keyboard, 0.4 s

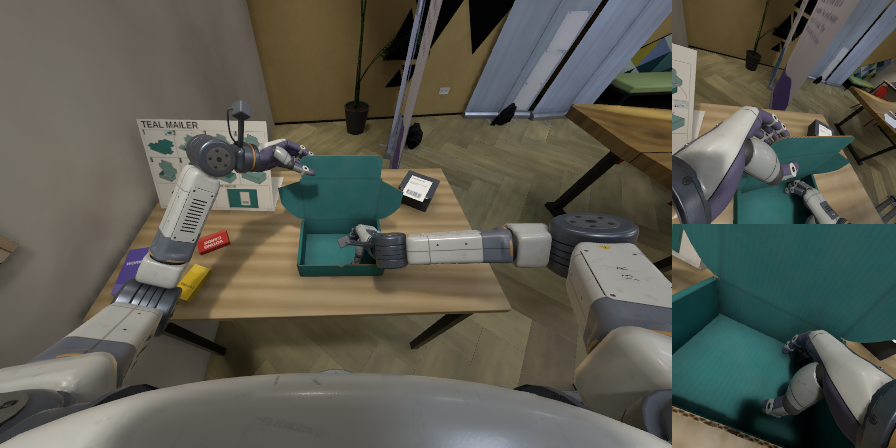R 57 603 374, -26 96 4, 1 -4 100, 80, tips 18 -2 124, 21 93 126, 4 94 124, -11 94 121, -28 96 106. L -64 353 465, 87 50 -4, 2 -12 -99, 38, tips 15 -20 124, 21 -73 125, 4 -73 125, -13 -74 122, -27 -76 109. Base. Head 0 52. Camera 1401, 0 79 62, 100 0 0

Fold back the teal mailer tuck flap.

R> x2 L> x15 thumb 0 -4 0 index 0 5 0 middle 0 4 0 ring 0 5 0 little 0 3 0
